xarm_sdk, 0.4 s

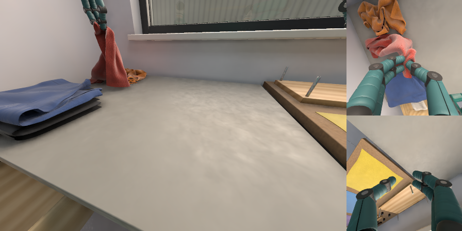R 433 -193 1014, 24 -4 -97, 70 70 14, 35, tips 0 -26 145, 12 26 147, -12 25 147. L 626 399 1040, 16 3 -99, -39 -92 -9, 0, tips 0 11 146, 12 -7 146, -12 -6 147. Base. Head 14 32. Camera 189 22 979, 83 21 -52, 25 -97 0
right.set_servo_cartesian([432.6, -192.6, 1014.1, 171.5, 11.4, 133.4])
right.set_gripper_position(234)
right.move_thumb(0.0, -26.5, 145.5)
right.move_index(11.5, 25.6, 146.7)
right.move_middle(-11.5, 25.1, 146.6)
left.set_servo_cartesian([626.1, 399.2, 1039.6, -174.6, -7.6, -23.8])
left.set_gripper_position(3)
left.move_thumb(0.0, 11.0, 146.1)
left.move_index(11.5, -6.7, 146.5)
left.move_middle(-11.5, -6.5, 146.8)
base.move(0.0, 0.0, 0.0)
head.move(14.3, 31.5)

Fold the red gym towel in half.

right.set_servo_cartesian([432.5, -192.4, 1013.8, 171.5, 11.4, 133.4])
right.set_gripper_position(232)
right.move_thumb(0.0, -26.2, 145.4)
right.move_index(11.5, 25.3, 146.6)
right.move_middle(-11.5, 25.4, 146.5)
left.set_servo_cartesian([621.0, 344.6, 1076.4, -176.6, -11.6, -22.4])
left.set_gripper_position(0)
left.move_thumb(0.0, -22.2, 124.9)
left.move_index(11.5, 18.0, 132.9)
left.move_middle(-11.5, 18.7, 132.4)
base.move(0.1, 0.0, 0.0)
head.move(14.4, 31.5)
